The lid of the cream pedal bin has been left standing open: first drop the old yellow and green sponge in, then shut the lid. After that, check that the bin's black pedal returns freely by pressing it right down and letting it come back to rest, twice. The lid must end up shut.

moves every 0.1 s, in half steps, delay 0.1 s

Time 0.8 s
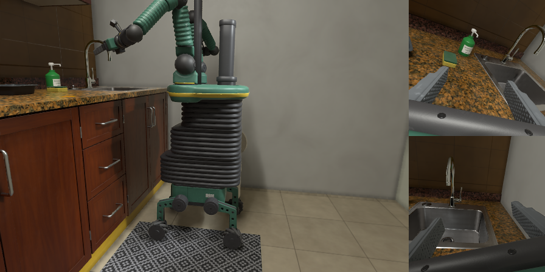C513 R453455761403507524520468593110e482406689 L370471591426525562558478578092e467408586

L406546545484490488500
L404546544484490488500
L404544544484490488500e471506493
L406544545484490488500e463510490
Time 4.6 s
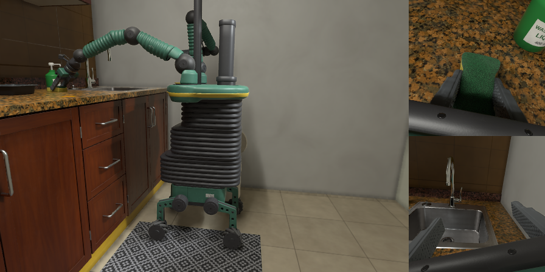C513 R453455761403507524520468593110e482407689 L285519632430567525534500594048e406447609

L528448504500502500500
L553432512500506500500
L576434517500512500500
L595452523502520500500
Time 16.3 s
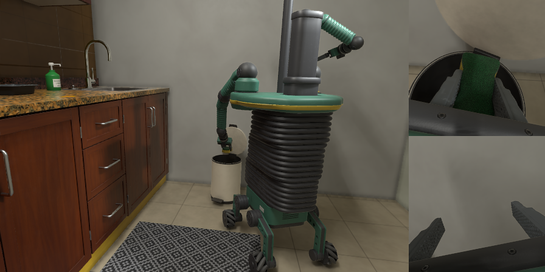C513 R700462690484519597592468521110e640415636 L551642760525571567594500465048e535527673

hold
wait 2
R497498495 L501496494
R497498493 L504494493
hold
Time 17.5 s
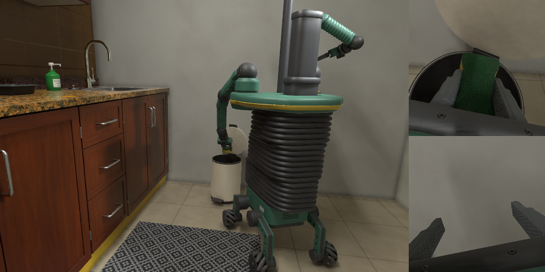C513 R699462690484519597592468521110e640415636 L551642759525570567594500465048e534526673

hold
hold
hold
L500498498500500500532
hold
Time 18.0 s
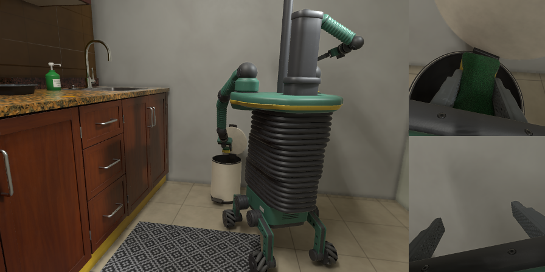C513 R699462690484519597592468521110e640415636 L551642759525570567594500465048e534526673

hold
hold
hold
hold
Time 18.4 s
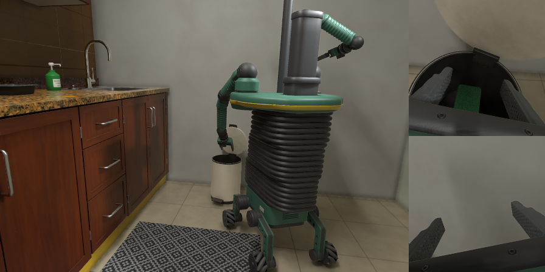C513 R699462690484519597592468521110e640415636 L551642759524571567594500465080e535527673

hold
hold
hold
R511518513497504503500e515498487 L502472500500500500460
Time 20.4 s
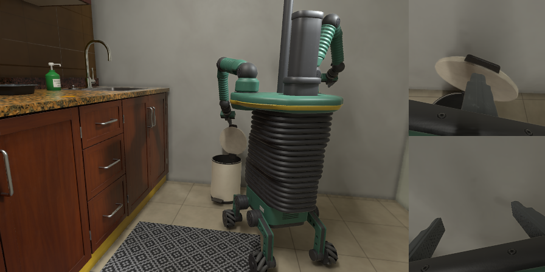C513 R717513740501549587600499500110e680419642 L556590768526567569594500465000e531477679

hold
hold
hold
hold
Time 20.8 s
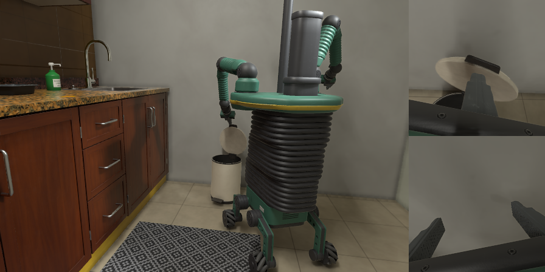C513 R717515743502550586600500498110e681420644 L556590768526567569594500465000e531477679

hold
hold
R500496498 L498500500
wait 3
L511496517
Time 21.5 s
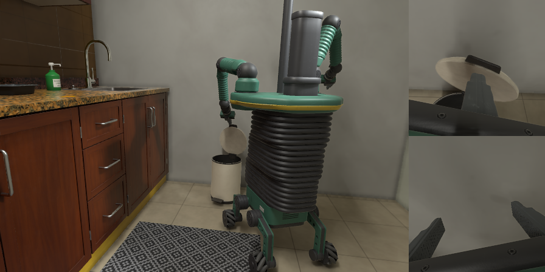C513 R717515743502550586600500497110e681420644 L556590768526567569594500465000e531477679

L522492538502498500500
L532490550
L533488553
L527490545
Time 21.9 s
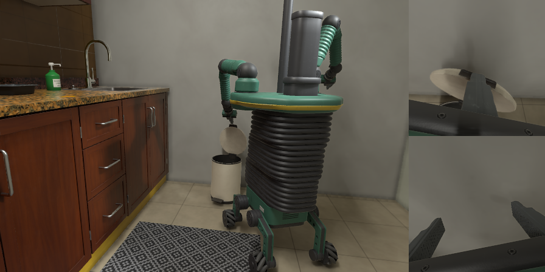C513 R717515743502550586600500497110e681420644 L561589777525567570594500466000e534480681

L523492536
L512506519
L503518507
L500524498
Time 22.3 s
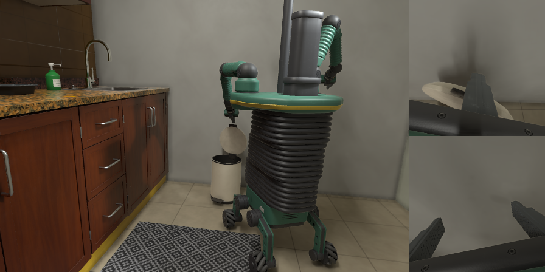C513 R717515743502550586600500497110e681420644 L565590783525567570594500466000e537485682

L499522496
L490516479
L480512461
L469516444
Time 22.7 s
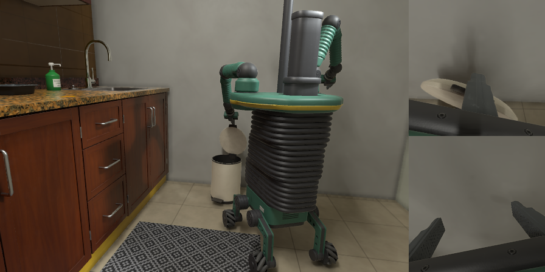C513 R717515743502550586600500498110e681420644 L563594780525567570594500466000e536487682

L465522435
L459530425
L456540423
L455548418
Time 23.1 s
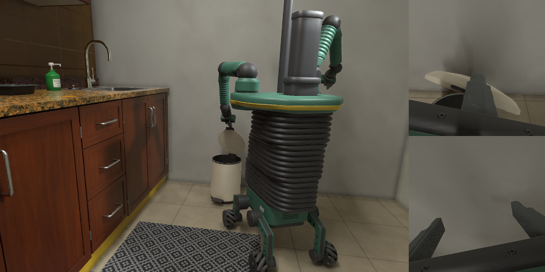C513 R717515743502550586600500498110e681420644 L556598768525567570594501466000e534484681

L455552418e462528487
L455554418e458534485
L454554420e467536484
L456558421e474546488
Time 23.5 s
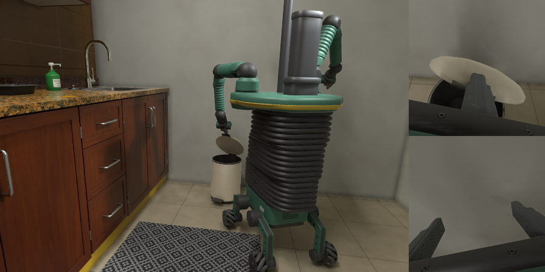C513 R717515743502550586600500498110e682420644 L547609751525567570594500466000e526488678

Re518510502 L458560423
L456558423
L454550420
L453540418498500502500
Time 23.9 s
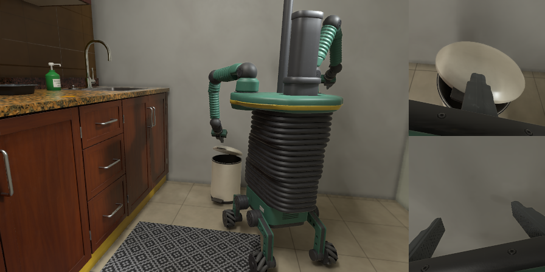C513 R717515743502550586600500497110e682420644 L538622735525567570594500466000e519498675

L453526418496500501500
L461514434496500501500
L472510451
L483504474
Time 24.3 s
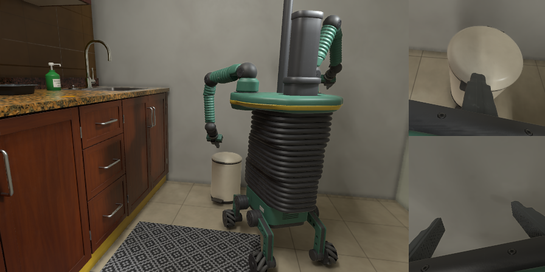C513 R717515743502550586600500498110e682420644 L529627720525569569594500466000e512502669

L494502489
hold
hold
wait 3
L500498500
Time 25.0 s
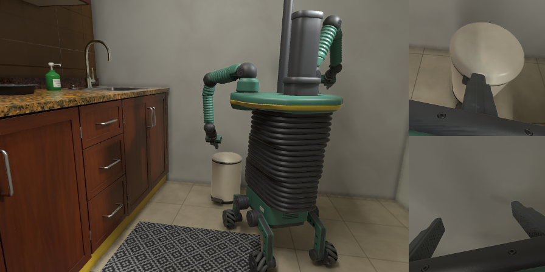C513 R717515743502550586600500497110e682420644 L527627718525569568594500466000e510502668

hold
L500500500
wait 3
R498500498 L498500500
R498504498e513512507 L498506500e507504506
R499510496e511520507 L498512498e507512506
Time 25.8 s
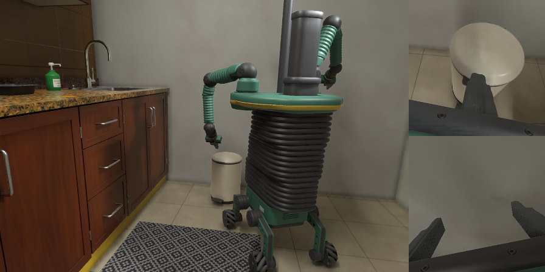C513 R717515743502550586600500498110e682420644 L527627718525569568594500466000e511502668

R499518496e511528507 L500520498e505520505
R498524498e511534507 L500526500e503526503
R498532498e513540507 L498532500e503532503
R498538498e513546507 L498538498e505538503
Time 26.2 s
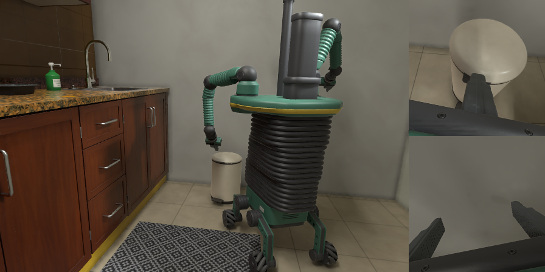C513 R717520743502550586600500497110e682424644 L528632718525569568594500466000e511506668

R498544498e515550507 L498544498e505544503
R498548498e516552510 L500552498e505552503
R498548498e516552510 L500552500e504550501
R497546497e514550509 L500546500e503546503
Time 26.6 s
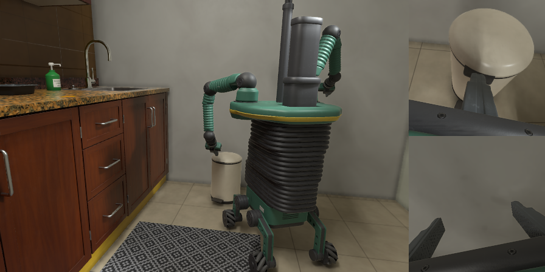C513 R717530743502550586600500498110e683433644 L528642718525569568594500466000e511516668

R498540498e513548507 L498540500e503540503
R499538496e511548507 L498540498e505540503
R499538496e511548507 L498540498e503540503
R498540498e513548507 L500542498e503542503
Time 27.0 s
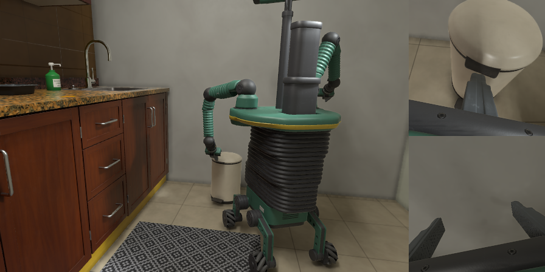C513 R717539743502550586600500497110e683442644 L527652718525569568594500466000e511525668

R498538498e511548507 L500540500e503540503
R498540498e511548507 L500542500e505542503
R498540498e511548507 L498540500e505540503
R498542498e513550507 L498542498e503542503
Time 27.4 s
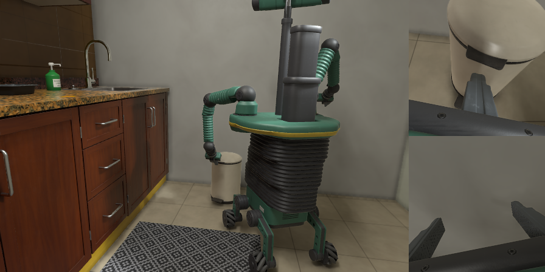C513 R717548743502550586600500497110e683451644 L528660718525569568594500466000e511534668

R498540498e511548507 L500542498e503542503
R498538498e509548506 L500542498e503540503
R498540498e511548507 L500542500e503542503
R498540498e513548507 L498542500e503542503
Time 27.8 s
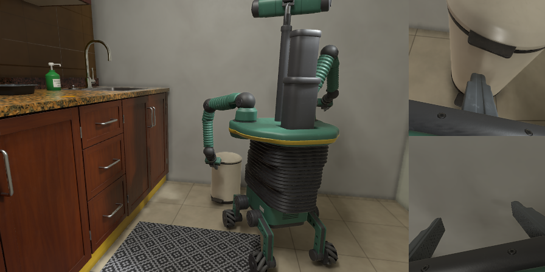C513 R717557743502550586600500498110e683460644 L528669718525569568594500466000e511543668

R498536498e509546506 L498538500e503538503
R498538498e511548507 L500540498e503540503
R498540498e511548507 L500542498e503542503
R500540498e511548507 L500542500e503542503
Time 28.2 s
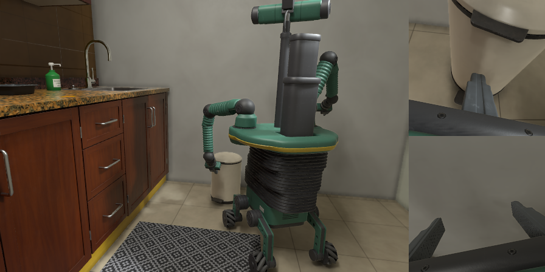C513 R717566743502550586600500498110e683469644 L528678718525569568594500466000e511552668

R498538498e509548506 L500540500e503540503
R498540498e511548507 L500542500e503542503
R498540498e511548507 L498542500e503542503
R500538498e511548505 L498540500e503540503
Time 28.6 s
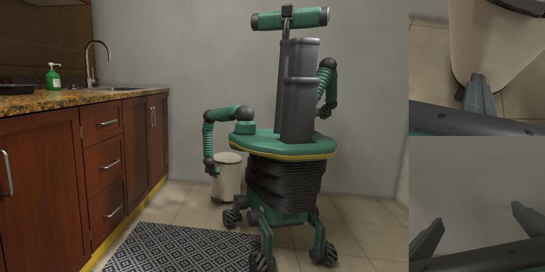C513 R717575743502550586600500498110e683478644 L527687718525569568594500466000e511561668

R498540498e511548505 L500540498e503540503
R498538498e509548506 L500540498e503540503
R498540498e509548506 L500542500e502540502
R498540498e509548506 L500542500e502542502
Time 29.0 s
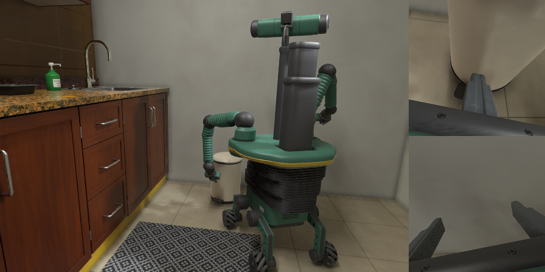C513 R717584743502550586600500498110e684487644 L527696718525569568594500466000e511570669

R498542498e511550507 L500544500e503544503
R498540498e509548506 L500542500e503542503
R500540498e511548507 L498542500e502542502
R498540498e511548507 L498540498e502540502
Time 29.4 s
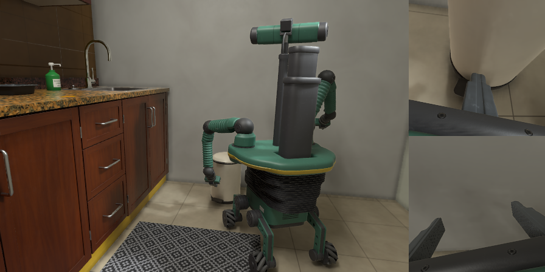C513 R717594743502550586600500498110e683498644 L527706718525569568594500466000e511581668

R498542498e511548507 L500542498e503542503
R498540498e511548507 L500542500e503542503
R500538498e509546504 L500540500e502540502
R500538498e509546504 L500540500e502538502
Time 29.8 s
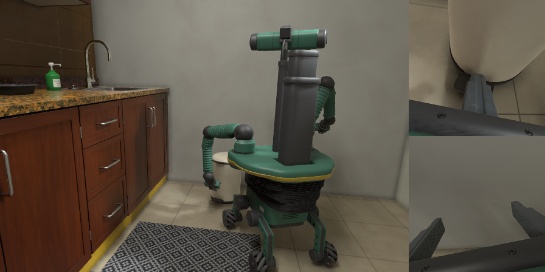C513 R717602743502550586600500498110e684505645 L527714718525569568594500466000e511588669

R498536498e505546503 L500538500e502536502
R498530500e502544502 L500532500e502532502
R498522498e502536502 L500524500e502524502
R500514498e505526503 L500518500e503518503
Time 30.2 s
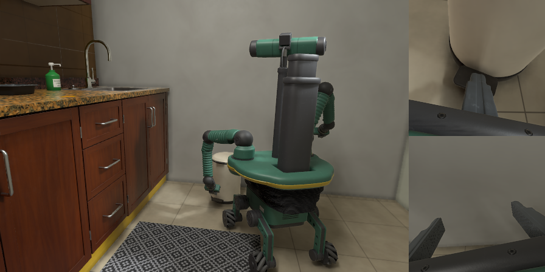C513 R717609743502550586600500498110e683514644 L527721718524569568594500466000e511596669

R500510498e511516505 L500512500
hold
hold
hold
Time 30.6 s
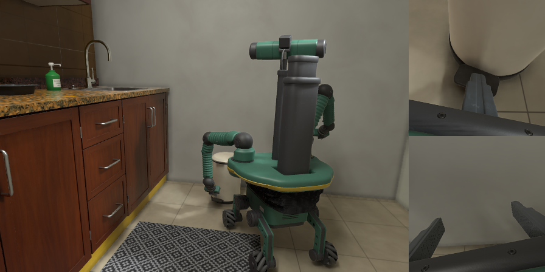C513 R717611743502550586600500497110e682516644 L527723718525569568594500466000e511598669

L500504500
L506518510498500500500
L512532519
L515540526
L513542525500502500500
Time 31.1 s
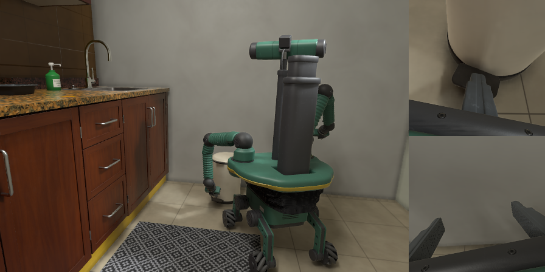C513 R717611743502550586600500497110e683516644 L529727720525569568594500466000e513602669

L510538519
L506532510
L503528505
L502526502
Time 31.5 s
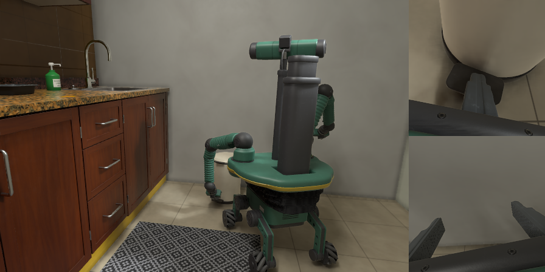C513 R717611743502550586600500498110e683516644 L531735724526569567594500465000e515610669

L502536492
L502542492
L502544492
L502542492
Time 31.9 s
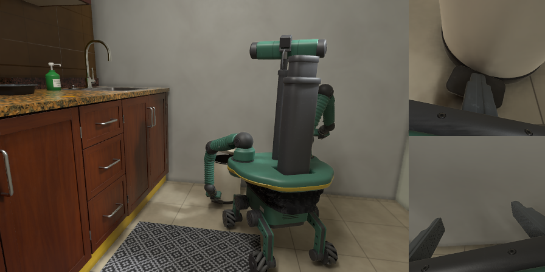C513 R718611742502550586600500498110e683516644 L531738725526568569594500465000e516615667

L502532492494500501500
hold
hold
R498498500
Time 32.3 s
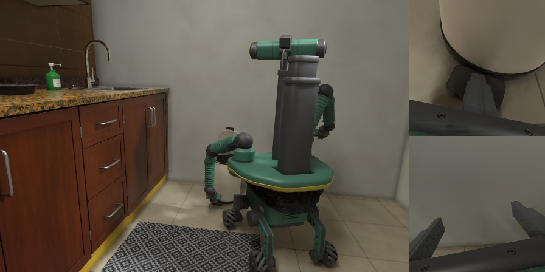C513 R717611742502550586600500498110e683517644 L531742726526568568594500465000e517618666

hold
L500506490
L500496490
L501486494
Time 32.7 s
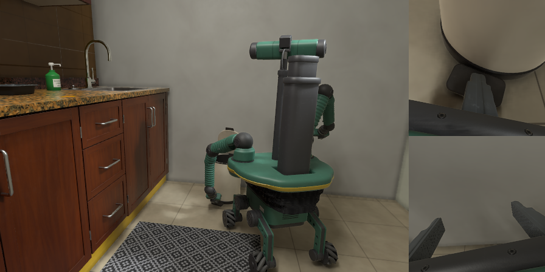C513 R717611743502550586600500497110e682516644 L531742725526569568594500465000e517618667

L500476498
L500472500
L500474500
L500476502
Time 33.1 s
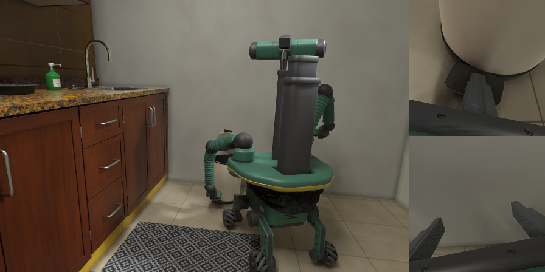C513 R717611743502550586600500497110e682516644 L531737724525570567594500465000e516613668

R498498498 L500476500
L500482498
L500492500
hold
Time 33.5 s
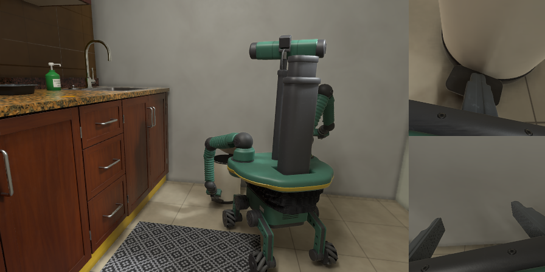C513 R717611743502550586600500497110e682516644 L531733724525570567594500465000e515608669

hold
hold
hold
hold
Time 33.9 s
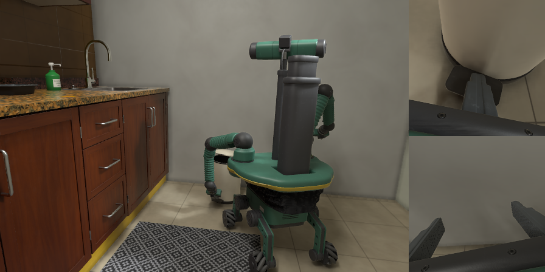C513 R717611743502550586600500497110e682516644 L531733724525570567594500465000e515608669

hold
L500510500
L500520500
L500524500
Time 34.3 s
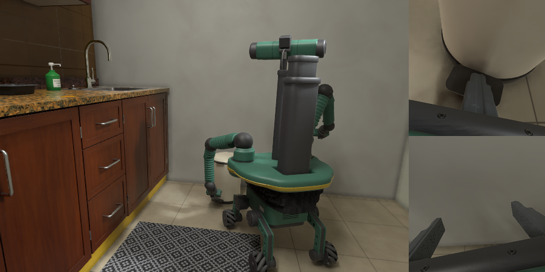C513 R717611743502550586600500497110e682516644 L531734724526570567594500465000e515609669

L498528500500498500500
L501538494
L502542492
L502544492
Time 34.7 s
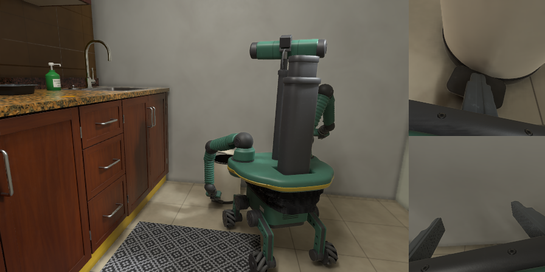C513 R717611742502550586600500498110e683516644 L531737726525568569594500465000e515613668

L502542492496500501500
L502532492
L502522490
hold
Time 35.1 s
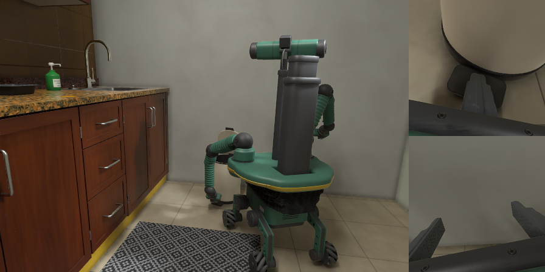C513 R717611742502550586600500498110e682516644 L531742726525568569594500465000e517618666

hold
L502504492e508494510
L502492492
L501482494
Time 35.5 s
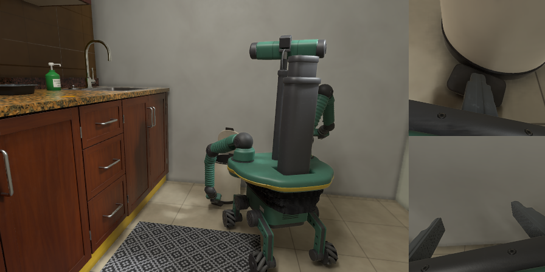C513 R717611743502550586600500497110e682517644 L531742725525569568594500465000e517618667

L500474498
L500474500
L500474500
L498472500
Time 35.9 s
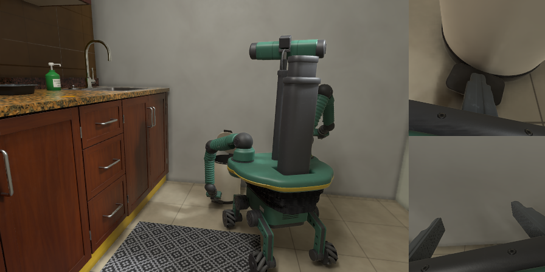C513 R717611743502550586600500497110e682517644 L531737724525570567594500465000e516612668

L497466495500500500540
L492454480500500500540
L487440464500500498540
L486424462502500498540
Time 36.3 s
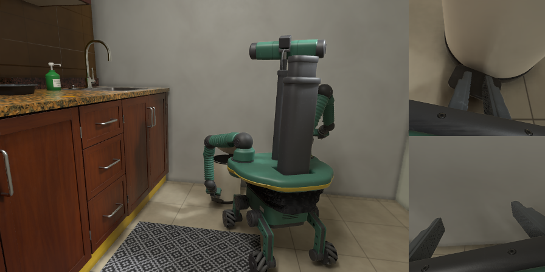C513 R717611743502550586600500497110e682517644 L530728722524570567594500466027e514604669

L487412464502502500540
L489410469500502500540e492410498
L490414473500500498540
L494430480500500498532
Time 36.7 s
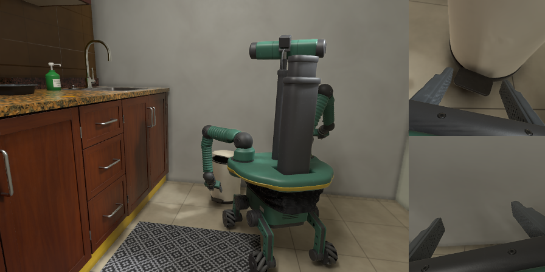C513 R717611743502550586600500498110e683516644 L527710714524570568594501466085e510587669

L495450485
L498472491
hold
hold
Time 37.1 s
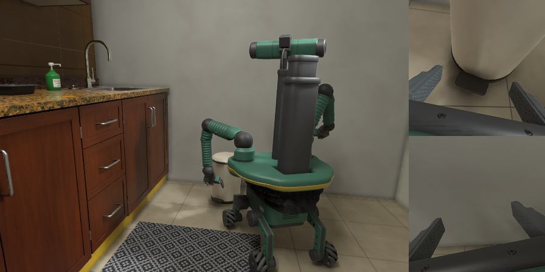C513 R717611743502550586600500497110e683516644 L526701712524570568594500466110e509576667

hold
hold
hold
hold
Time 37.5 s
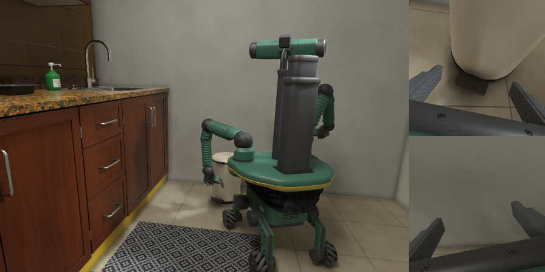C513 R717611743502550586600500498110e683516644 L526701712525569568594500466110e509576667

hold
hold
hold
hold
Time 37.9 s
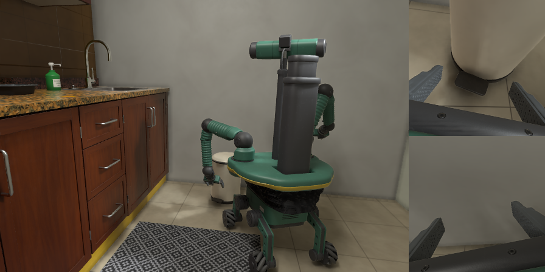C513 R717611743502550586600500497110e683516644 L526701712525569568594500466110e509576667

done
